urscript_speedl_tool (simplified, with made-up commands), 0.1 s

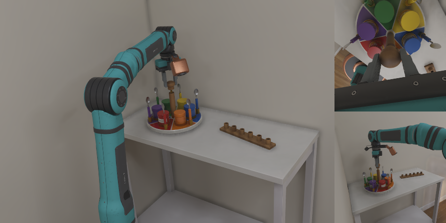R -53 633 1668, 0 100 -1, 92 1 38, 39. Base. Camera 1690, -5 42 91, 99 11 0

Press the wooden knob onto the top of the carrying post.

speedl(in_tool([0.006, 0.001, 0.034, 0.00, 0.00, 0.00]), a=5)
rq_move(187)
set_base([0.000, 0.000, 0.00])
